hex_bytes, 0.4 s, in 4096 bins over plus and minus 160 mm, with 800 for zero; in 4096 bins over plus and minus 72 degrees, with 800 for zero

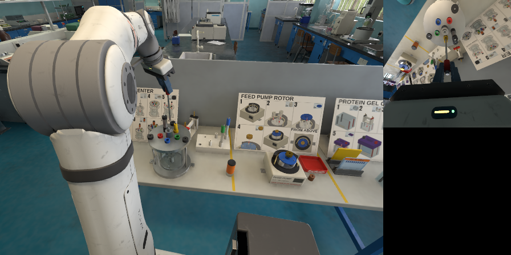R -90 283 609, 24 93 26, -72 -1 69, 14. Base. Head -80 37. Camera 1458, 0 60 80, 100 0 0

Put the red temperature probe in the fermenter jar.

9ED8B485582680C86DEE0800800800800800
